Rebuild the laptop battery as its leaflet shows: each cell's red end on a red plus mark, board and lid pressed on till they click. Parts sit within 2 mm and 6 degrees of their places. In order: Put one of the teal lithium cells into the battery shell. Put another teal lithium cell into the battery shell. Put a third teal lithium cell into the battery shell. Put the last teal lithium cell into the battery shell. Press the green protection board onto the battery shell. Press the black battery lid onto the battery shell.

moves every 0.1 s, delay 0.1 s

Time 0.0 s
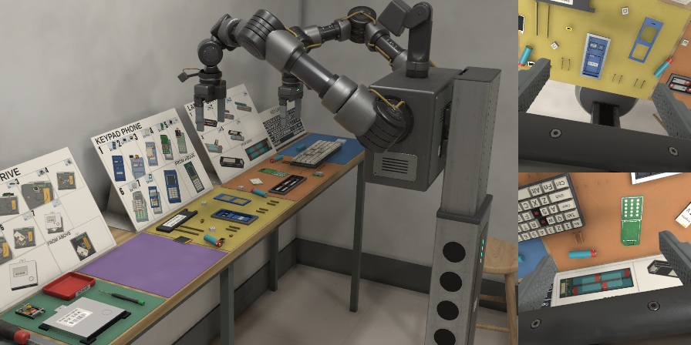C519 R534663847500600500455500411110e594577854 L470640746500600500545500589110e507565694

hold
B504500494
B512500479
R500500501 B521499463
L499502505 B525499457
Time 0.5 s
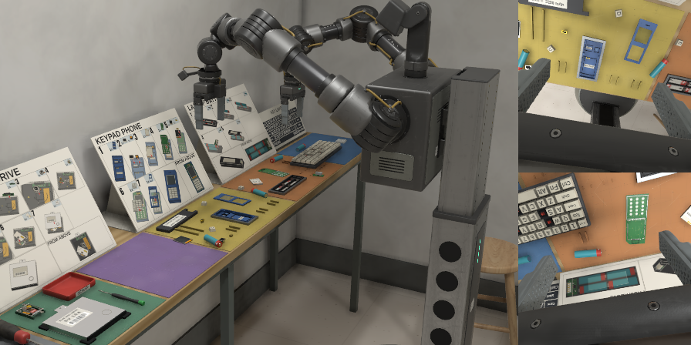C519 R537662851500600501452500412110e595577855 L469639752500600501548499588110e505565697

R500503504 B522499464
L500500501 B512500481
R501497496
L502496492
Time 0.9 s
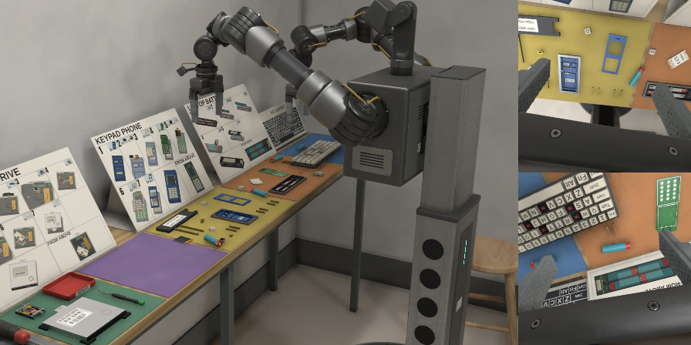C519 R542664864500600499444500417110e602578862 L465641771500600499556500583110e496565714

L502497494
hold
hold
hold
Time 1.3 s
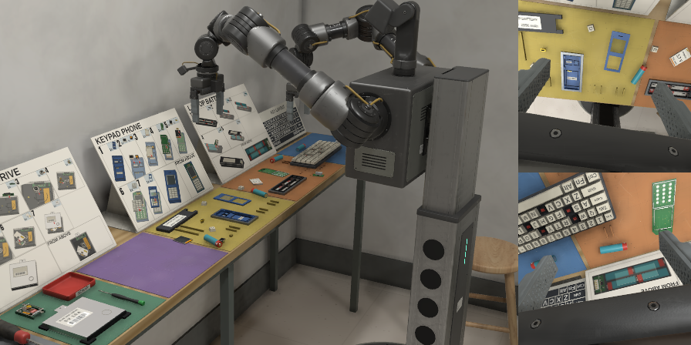C519 R542662862500600500445500417110e602577862 L466640769500600500555500583110e496565713

hold
hold
hold
hold
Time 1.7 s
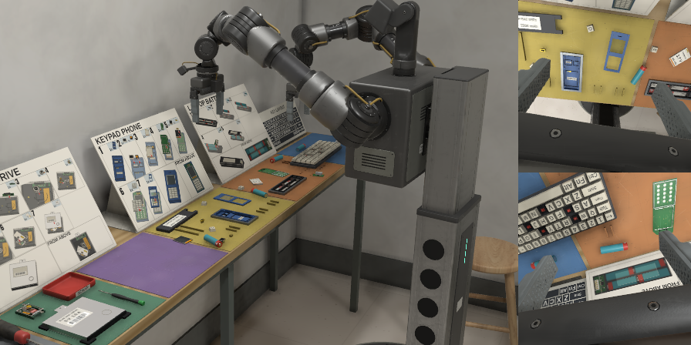C519 R542662862500600500445500417110e602577862 L466640769500600500555500583110e496565713

R501503504500496500460 L505507503500501500460
R504505506500492500460 L511514503500502500460
R506508510500488500460 L519524504500503500460
R507510513500484500460 L524531507500504500460
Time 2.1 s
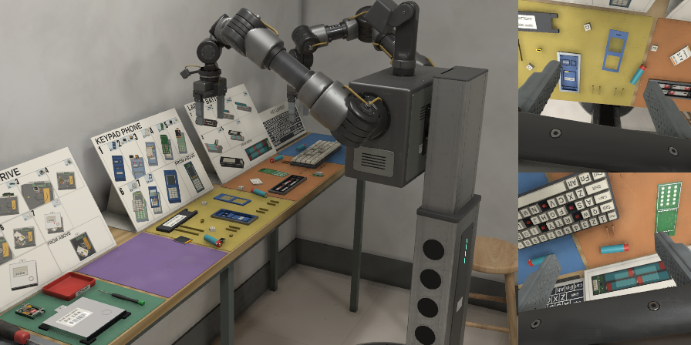C519 R543664863500600500451500413094e602578862 L469644770500600500557500582083e495566713

R509512516500481500460 L528538509500505500460
R510513518500480500460 L530541510500505500469
R510513517500480500460 L531541509500505500500e493519508
R509513516500480500500 L532540509500505500500e495519511
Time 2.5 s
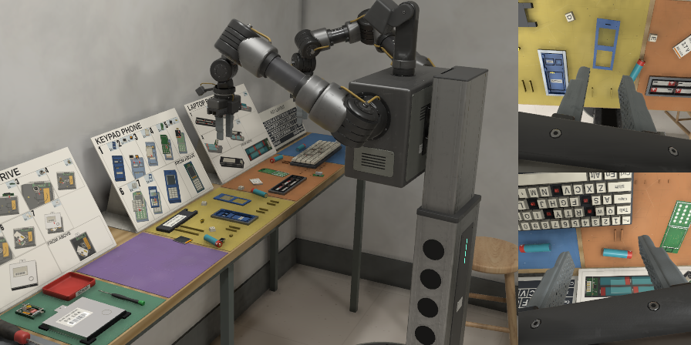C519 R546669870500600500475500403070e605580864 L480659774500600500562500578030e491573713

R509512516500480500500e507511508 L532540509500506499500e497521514
R509512517500480500500 L531541510501506499500e497523516
R509513518500480500500 L531541509500505500500
R510513518500480500500e508514508 L531541509500505500500
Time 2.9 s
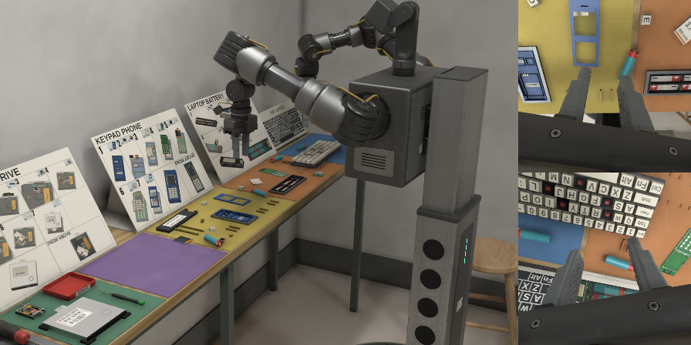C519 R550674877500600500504500400041e607584867 L493676777500600500568500573030e490582719

R510513516500480500500 L529537508500505500500
R510513516500480500500 L525533507501505500500
R509513517501479500500e506510505 L519525506
R508512517501480501500e507512506 L513517504500502500500
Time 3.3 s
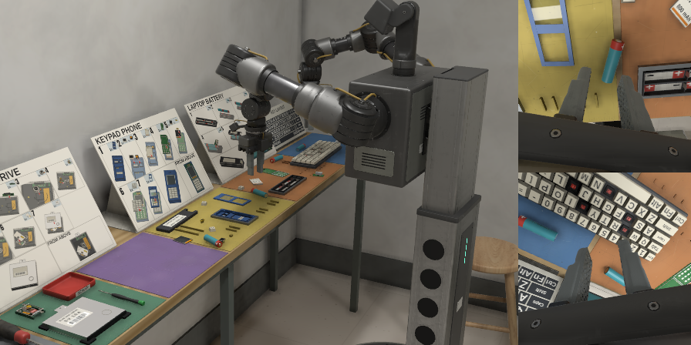C519 R554679884501600499531499405030e610589870 L504690781500600500573500568030e490592727

R509512517500480501500 L507508501
R510513517500480500500e506512505 L503503500
R509513516500480500500e504514505 L500500500
R509513516500480500500
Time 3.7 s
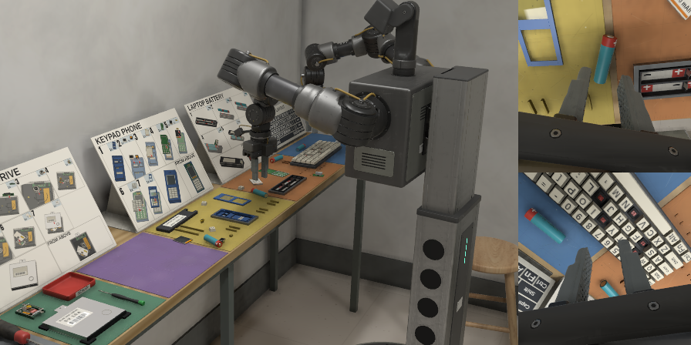C519 R557685891500600499557500418030e612593872 L507694781500600500574501568030e491595730

R509512517501480500500e504511504
R509513518501479500500e502511503
R504513520500479500500e495512501
R496512523500480500500e486516499
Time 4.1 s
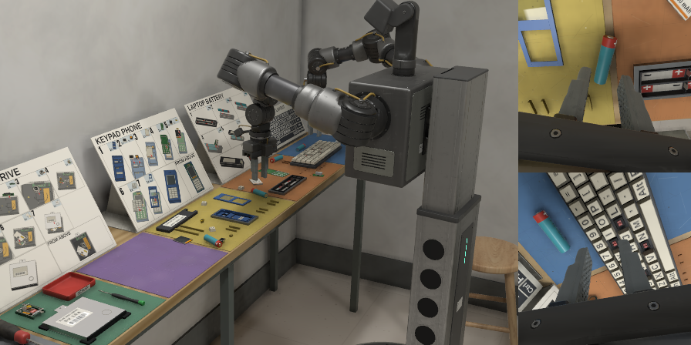C519 R561690898500600500578500438030e613598873 L506694782500600500574500568030e491595730

R481509526500484500500
R470508528500489500500
R468504522501494500500
R476501514
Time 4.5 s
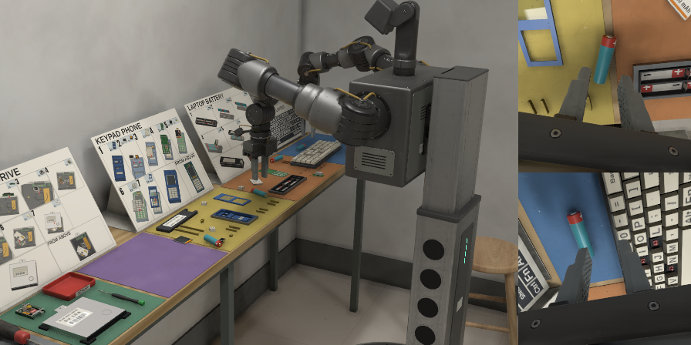C519 R553694909500600499589499455030e600605870 L506694782500600500574500568030e491595730

R488499506e477513489
hold
hold
hold
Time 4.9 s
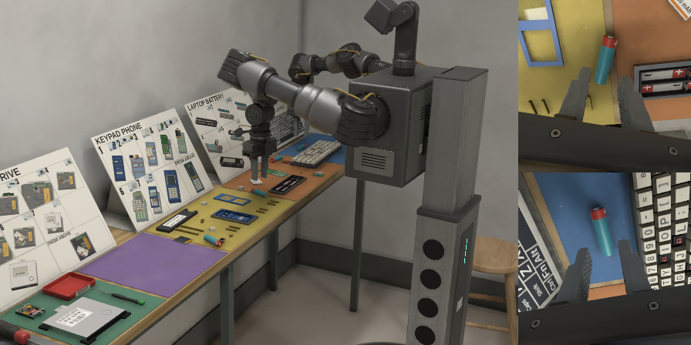C519 R548694911500600500589500455030e589611865 L506693782500600500574500568030e491595730

hold
hold
R500499500
R500499500
hold
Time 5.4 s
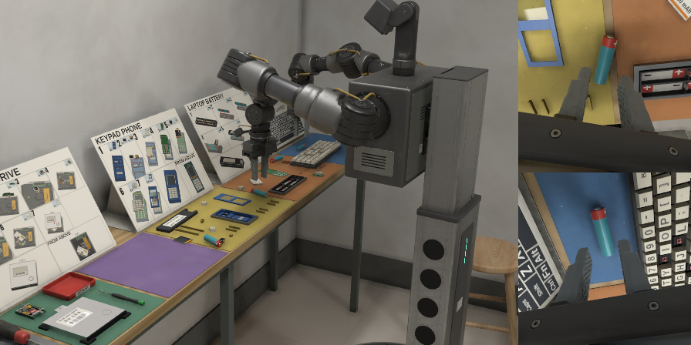C519 R548694911500600500589500455030e589610865 L506694781500600500574500568030e491595730

hold
L500509500
L500518500
L500524500e495526502
L500524500
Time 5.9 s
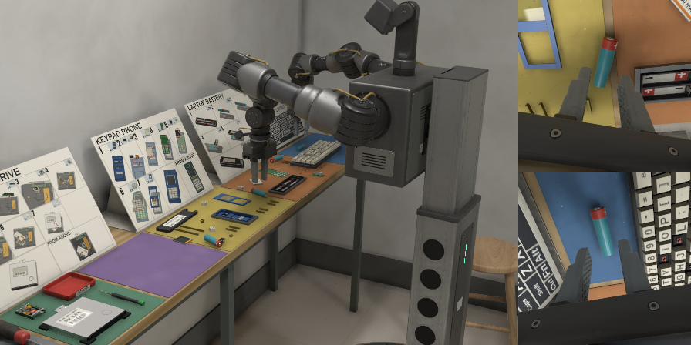C519 R548694911500600500589500455030e589610865 L506697782500600500574500568030e491598730

L500522499
L500517499
L500510499
hold
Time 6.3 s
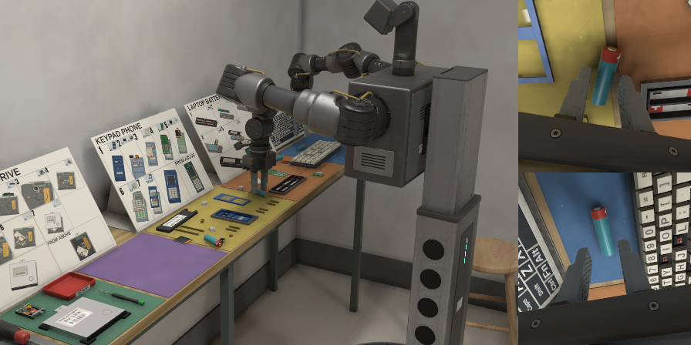C519 R548694911500600500589500455030e589610865 L506706781500600499574500568030e490606731

hold
L500499500500499500482
hold
hold
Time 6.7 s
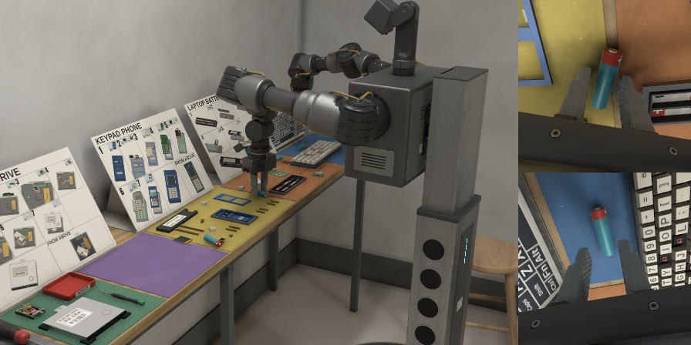C519 R548694911500600500589500455030e589610865 L506707781500600499573500568023e490607731

hold
L500500500
L500500500500500500493
L500500500500500500504
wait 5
L500490500
L501480500500501500500
L502469502500505500500
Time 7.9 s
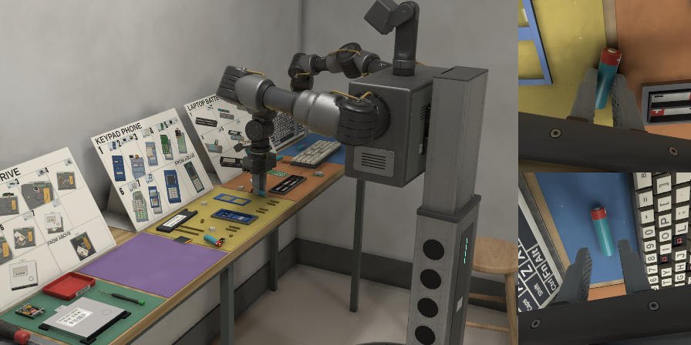C519 R548694911500600500589500455030e589610865 L506706781500600499573500568017e490606731

L505468503500509500500
L507477506500514500500e507480503
L509491507500518499500e509487507
L510500508500520499500e509494509
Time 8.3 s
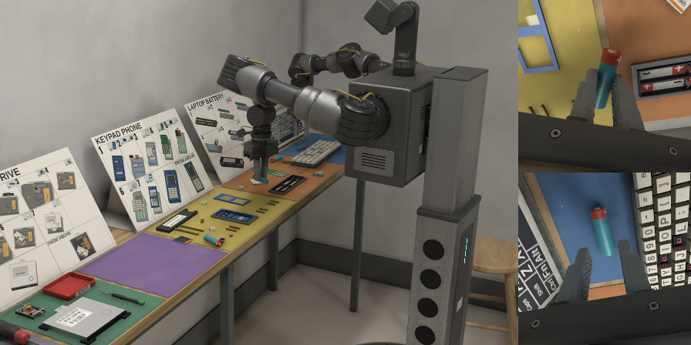C519 R548694911500600500589500455030e589610865 L508694783500600500580500560017e491598730

L509502507500520500500
L509501508500520500500
L509501508500520500500
L510501508500520500500
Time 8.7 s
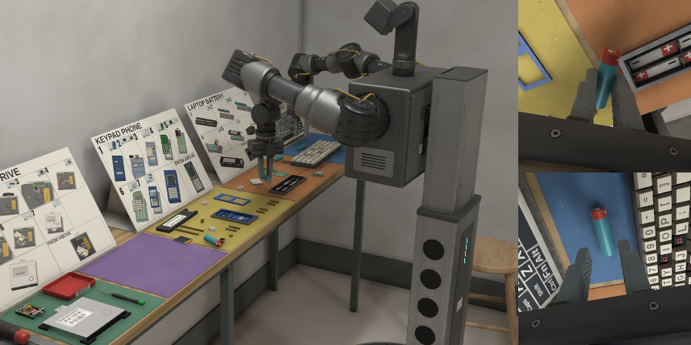C519 R548694911500600500589500455030e589610865 L512695786500600500594500535017e495596734

L510501507500520500500
L509501507501520500500
L509501507501520500500
L509501508500520500500
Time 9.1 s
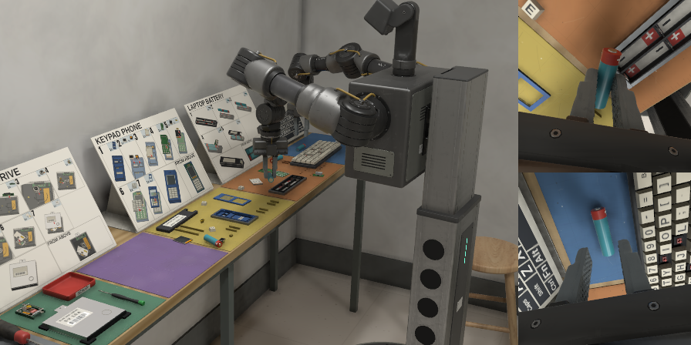C519 R548694911500600500589500455030e589610865 L515695789500600500600500507017e498595738

L510501508500520500500e512496511
L510501508500519500500e512494510
L510501507500519500500
L509500507500519500500
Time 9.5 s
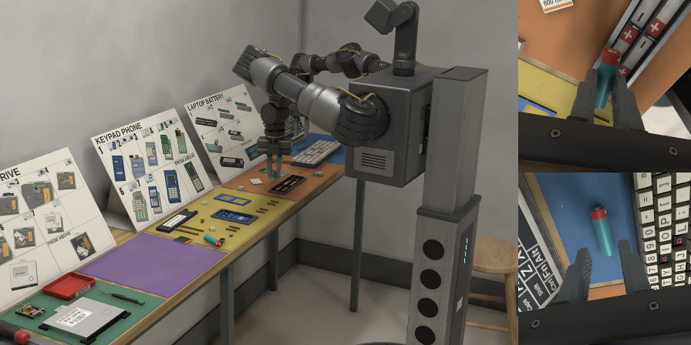C519 R548694911500600500589500455030e589610865 L519696792500600500598500479017e502594742

L508500506500517500500
L506500505500513500500
L504501503500509500500
L502500502
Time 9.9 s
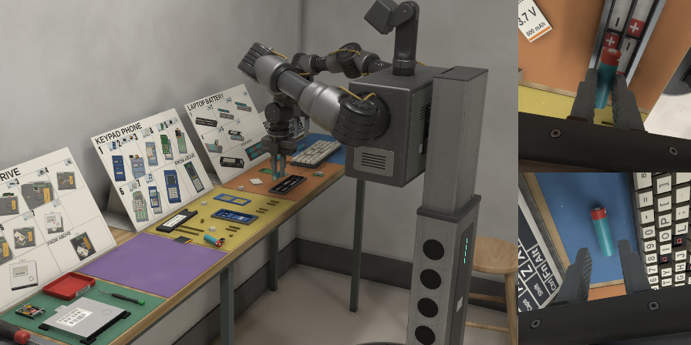C519 R548694911500600500589500455030e589610865 L522696795500600500590500457017e506593745

hold
hold
L500500499
hold
L500504500
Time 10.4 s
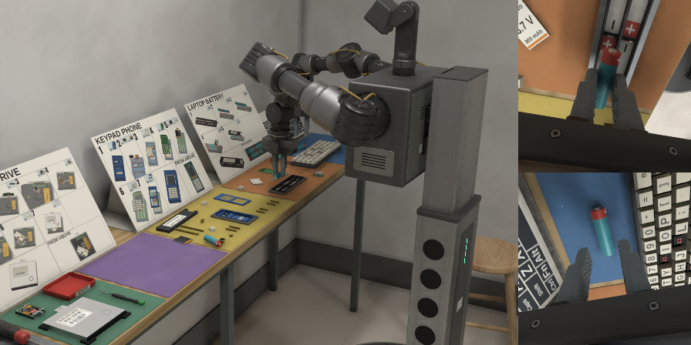C519 R548694911500600500589500455030e589610865 L523696796500600500588500453017e506593745

L500511500
L500517500
L500518500e496519502
L500515500e495520501
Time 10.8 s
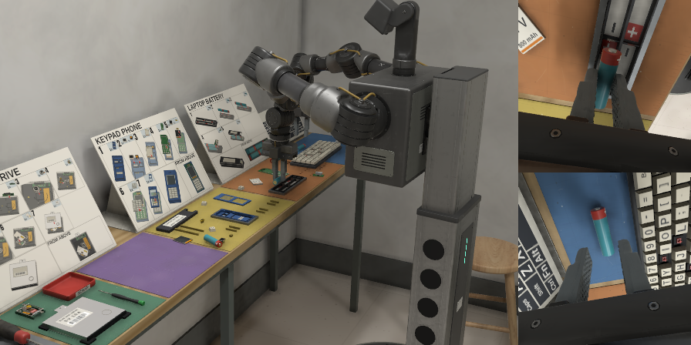C519 R548694911500600500589500455030e589610865 L523701796500600499588499453017e506596746

L500511500e497514501
L500507500
hold
L500501500
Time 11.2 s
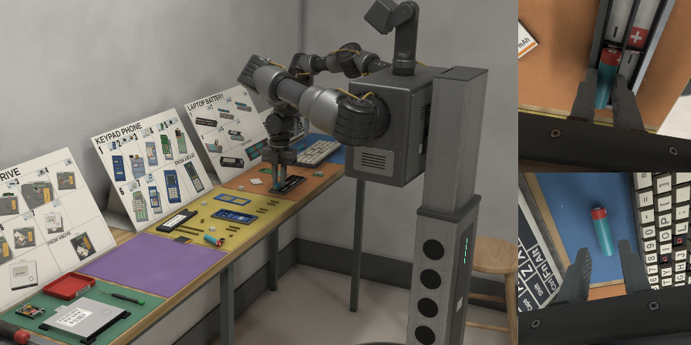C519 R548694911500600500589500455030e589610865 L523705796500600499588500453017e505602747

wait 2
L500499499500500500510
L500499499500500500508
hold
L500500500
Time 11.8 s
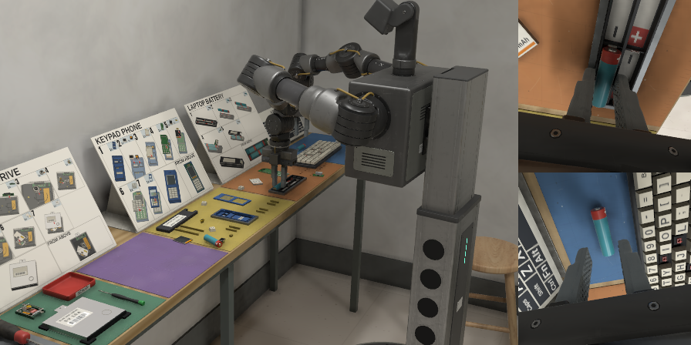C519 R548694911500600500589500455030e589610865 L523705796500600500588500453027e505602747

hold
hold
R500508501 L500490500
R500518501 L499479497500500500505
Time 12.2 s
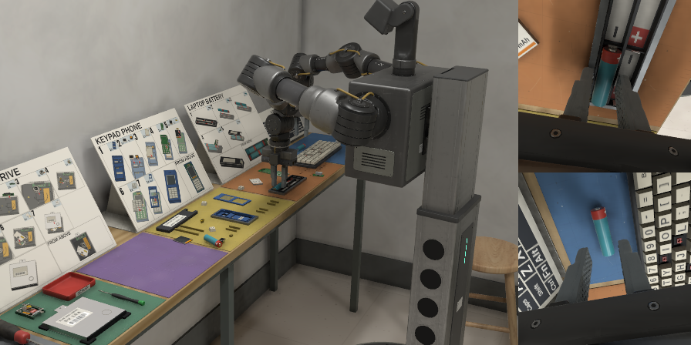C519 R548694911500600500589500455030e589610865 L523705796500600499588500453025e505602747

R500524501 L493472486500496500500
R499524501 L486475472500491500500
R499520501 L479483459500487500500e471483464
R499516500500500500482 L475493451500485500500e468489459
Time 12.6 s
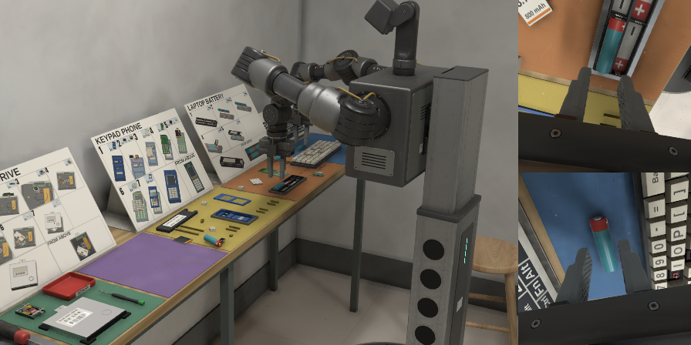C519 R548703912500600500589499455030e587617864 L519695789500600500592500460030e500595741

R500509500 L474499446500483500500e467495455
L475500447500483500500e469496453
R500501500 L474500447499483500500
L474499447499483499500
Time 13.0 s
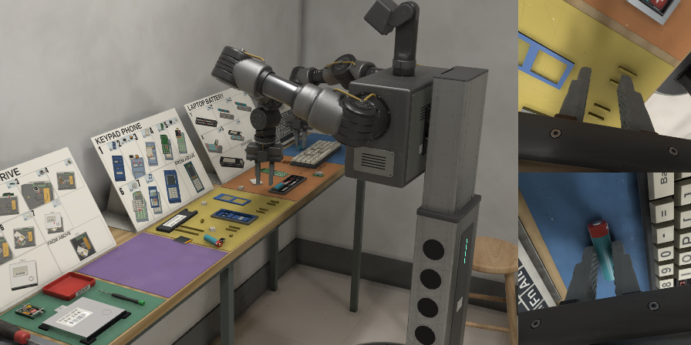C519 R548706912500600500589499455017e586620863 L509694767500600501598500483030e488592723

R500501500500500500493 L474500448499483499500
R500501500500500500504 L473500447500483500500e481499446
L474500448500484500500e485498445
L474499448499484500500e488499444
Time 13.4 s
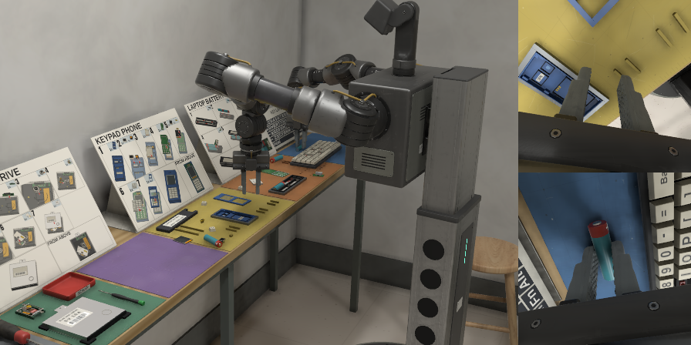C519 R548706912500600500589499455017e586620863 L498694746500600500600500507030e478592701

L474499448499483500500e491501442
L474500448500483500500
L474500447500483500500e497512436
L474499447499483500500e500514434
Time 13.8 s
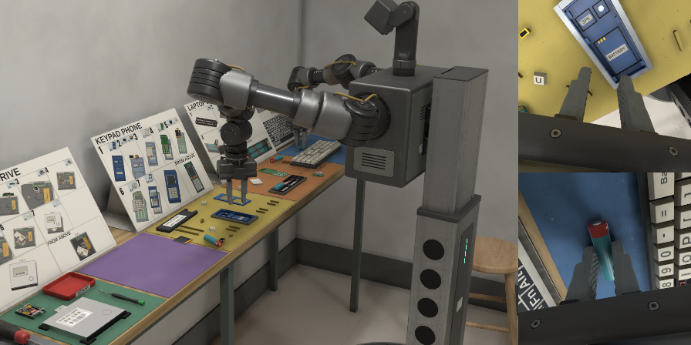C519 R548706912500600500589500455017e586620863 L488694725500600501596500530030e474592677

L474499447499483500500e506510439
L474500449500484500500
L475500451500485500500
L478499455499486500500
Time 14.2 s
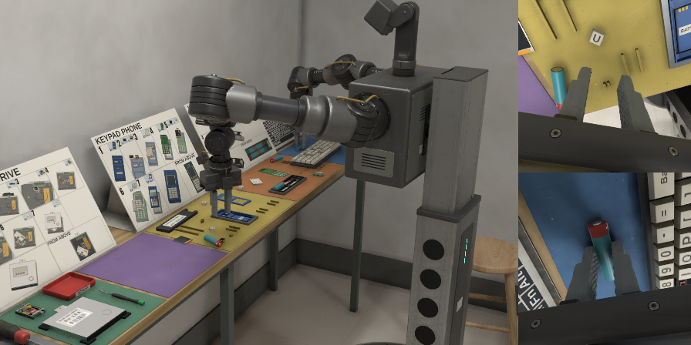C519 R548706912500600500589500455017e586620863 L478694703501600501586499551030e476597651

L483499466499489501500
L488500477499492501500
L494500488
L498500496
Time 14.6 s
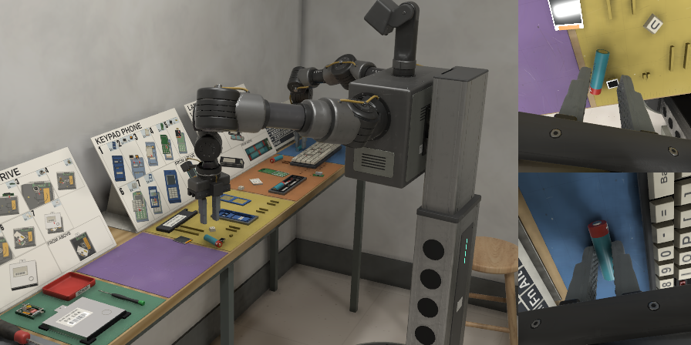C519 R548706911500600500589500455017e586620863 L471693690500600500578500563030e481600636

L499500500500500500500
L500500501
hold
R500496500
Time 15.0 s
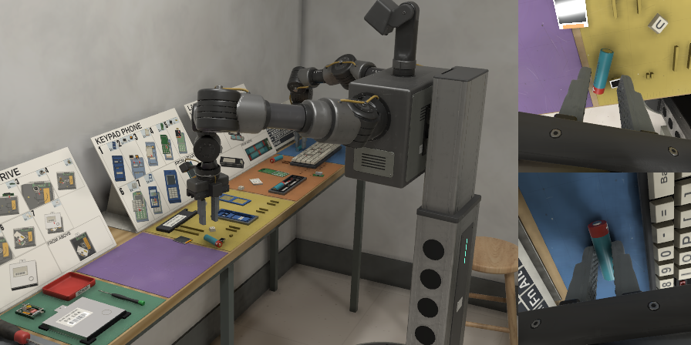C519 R548706911500600500589500455017e586620863 L471693690500600500578500563030e482601635

R500486500
R499476494
R497468481
R495473466
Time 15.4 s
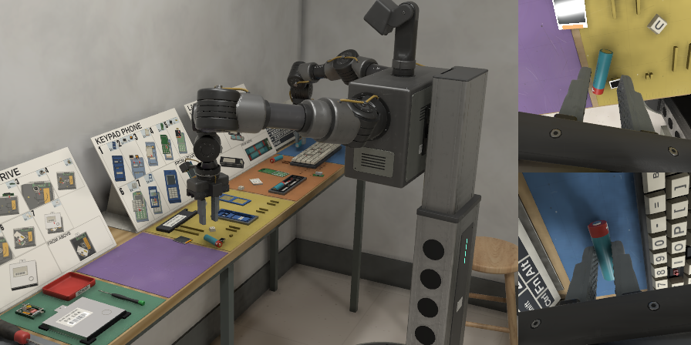C519 R547700910500600500589500455017e587616864 L471694690500600500578500563030e482601635

R493485454e527477512
R491497446500501500500e522486509
R490501443
R490502442
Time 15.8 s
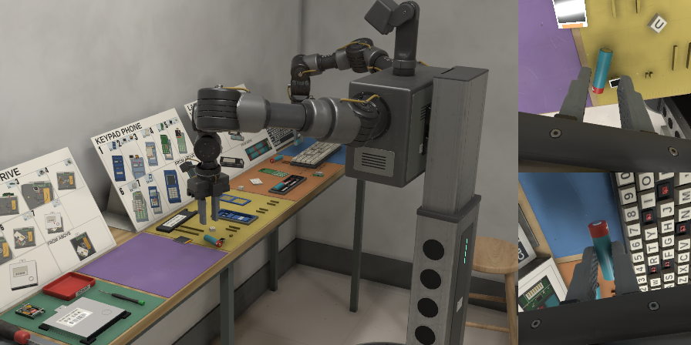C519 R544695891500600501589501455017e598606869 L471693690500600500578500563030e482600635

R490501442
R490502442e493494496
R490502442e486490492
R490501443
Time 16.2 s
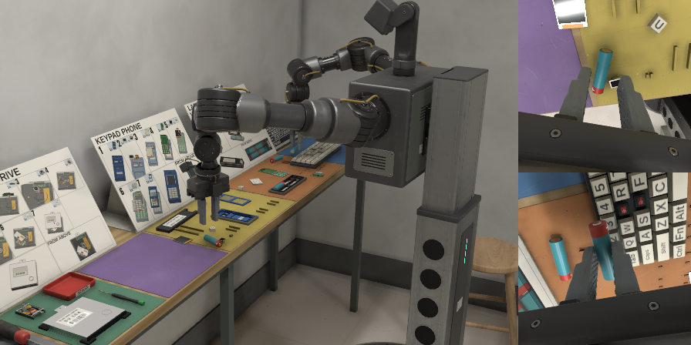C519 R541695868500600501589501454017e598605869 L471693690500600500578500563030e482601635

R490501443
R490501444499501500500
R490501444
R490501444e472494481
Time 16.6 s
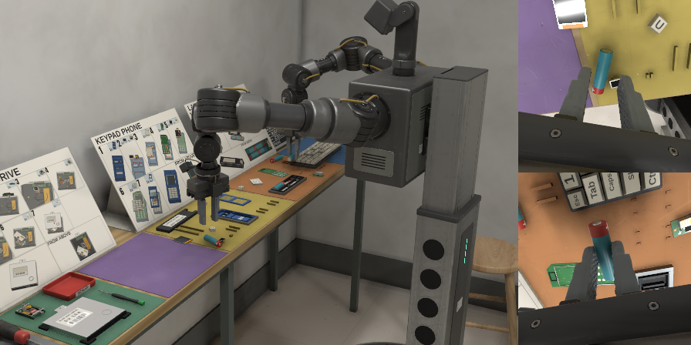C519 R536696845500600501589500454017e591604865 L471693690500600500578500563030e481600635

R490502443e468490476
R491501445e469491475
R492501449
R493501457
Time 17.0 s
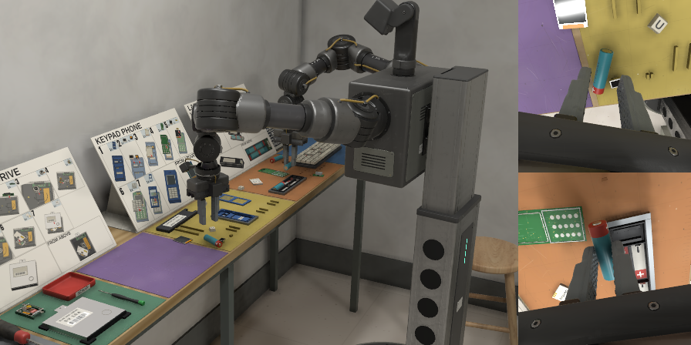C519 R533696822500600501589500454017e579602856 L471694690500600500578500563030e482600635

R495501469
R496500482
R498500492
hold
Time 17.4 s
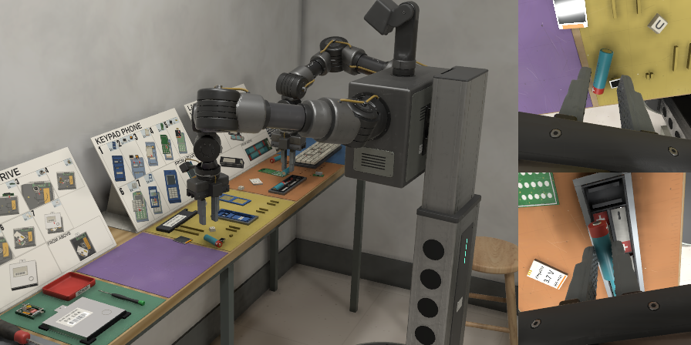C519 R531697811500600500589500454017e571602849 L471694690500600500578500563030e482601635

hold
hold
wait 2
R501500501
hold
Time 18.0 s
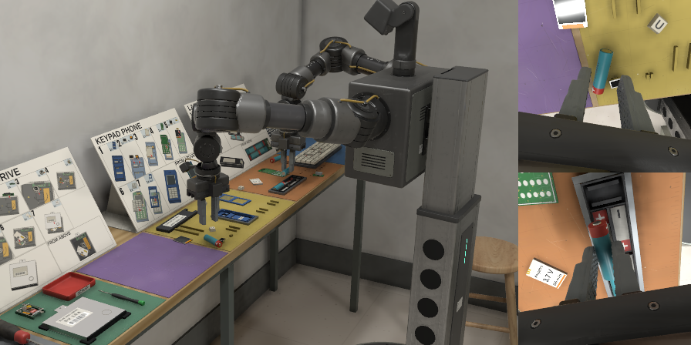C519 R531697811500600500589500454017e571603849 L471693690500600500578500563030e482601635

hold
hold
R500507500
R500514500499501500500
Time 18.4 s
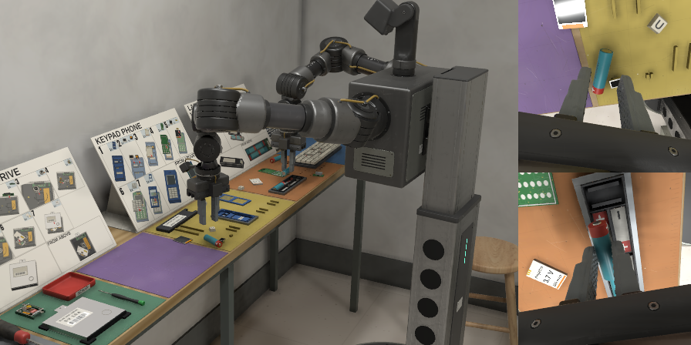C519 R531697811500600500589500454017e571603849 L471693690500600500578500563030e482601635

R500517500
R499514500499500501500
R500512499
R500509500
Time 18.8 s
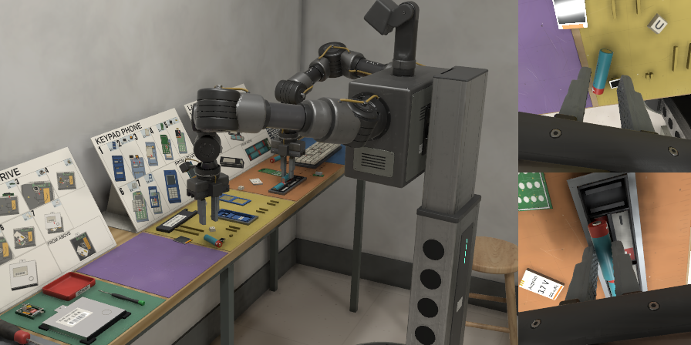C519 R531703811500600499588500453017e570607850 L471693690500600500578500563030e482601635

R500505500
R500502500
hold
hold
R500500500500500500510
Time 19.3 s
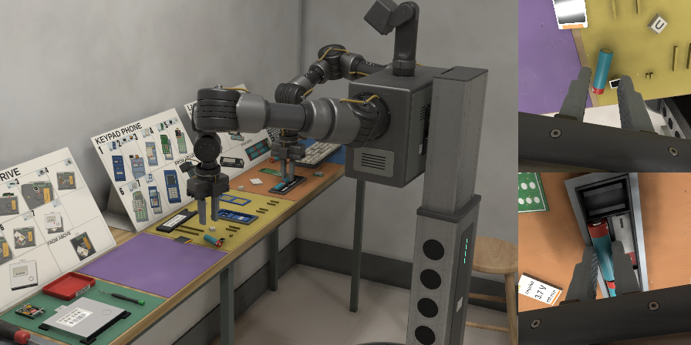C519 R531705811499600499588500453017e570609850 L471693690500600500578500563030e482601635

R500500500500500500508
hold
hold
hold
hold
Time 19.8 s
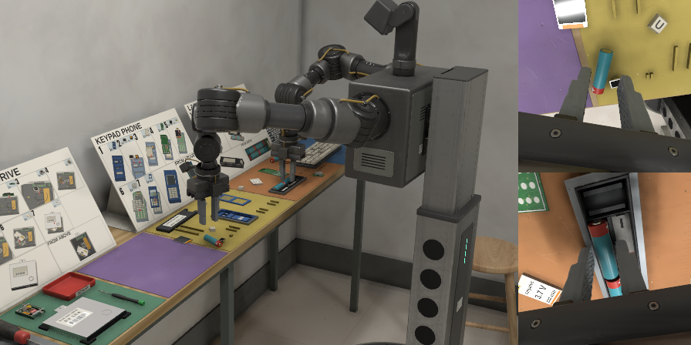C519 R531705811499600499588500453025e570609850 L471693690500600500578500563030e482601635

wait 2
R500491500 L500509500500499500500
R500481502500500500505 L500518499
R499473512500501500500 L501524499500499500500
R498473525500502499500 L501524500500499500500
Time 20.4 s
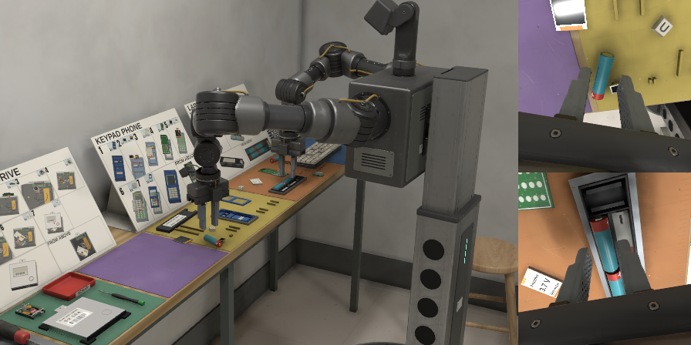C519 R530700812499600499588500453030e571607850 L471698690500600500577500564030e481602636

R496482539500502499500e517484512 L501521500e496516503
R495492549500503500500e517492513 L500516501500500500482
R494498554501504500500e516498513 L500509500
R494499553501504500500e514500511 L500503500
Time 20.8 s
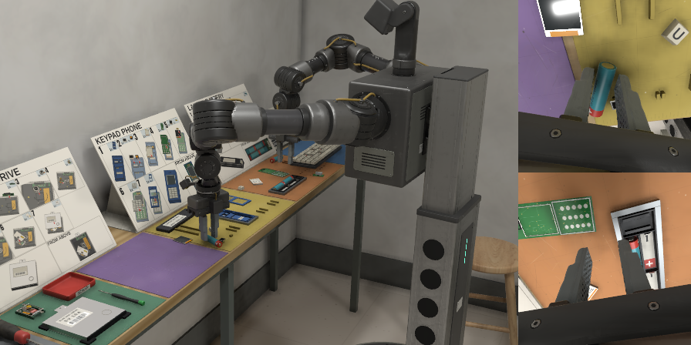C519 R529694828500600499587500450030e577601855 L471706690501600500577500564018e479608637

R494500554500503500500e510501508
R494500553500503500500e508500506
R494499554501504500500 L500501500500500500493
R494499552501504500500 L500501500500500500504
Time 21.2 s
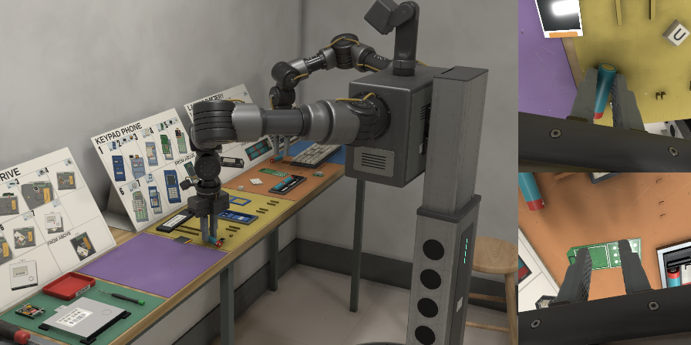C519 R526694850500600499584499446030e582601859 L471706690501600500577500564017e479608637

R494499550501503500500
R495500544501503500500
R496500534
R497500523
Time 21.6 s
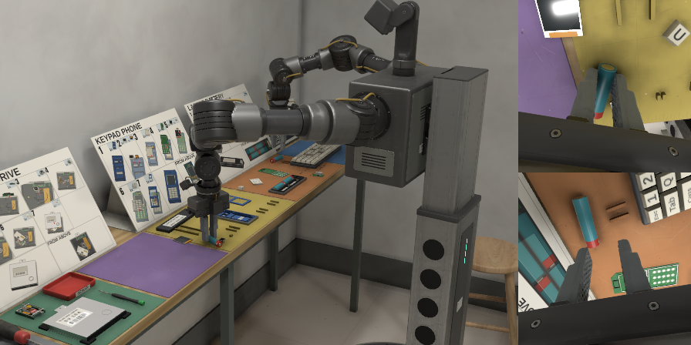C519 R524694869500600499581499442030e581603858 L471706690500600500577500564017e479608637

R498499512
hold
hold
R500500499500501500500
hold
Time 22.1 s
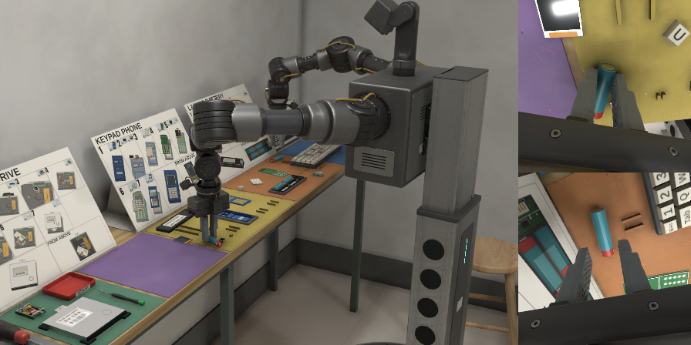C519 R523694873500600500581500442030e579604857 L471706690501600500577500564017e479608637

R500500500
hold
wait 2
L500491500
L501481501
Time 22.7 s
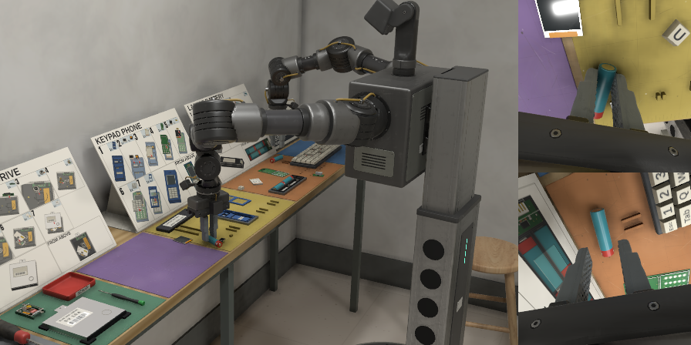C519 R523694873500600500581499441030e579604857 L471706690501600500577500564017e479608637

L506472510500503501500
L513470521499507501500
L519479535498511502500
L524491544498514502500e486485551
